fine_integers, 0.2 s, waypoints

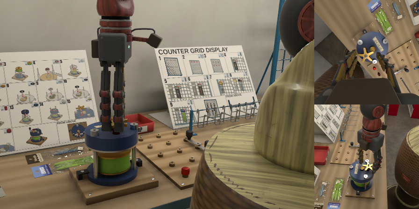R 406 -99 169, 0 0 -100, 30 -95 0, 68. Camera 84 472 385, 36 -89 -28, -93 -38 2
40555,-9922,16894,31019,4782,55,6777

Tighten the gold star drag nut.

40629,-9785,16866,28949,12147,52,6780
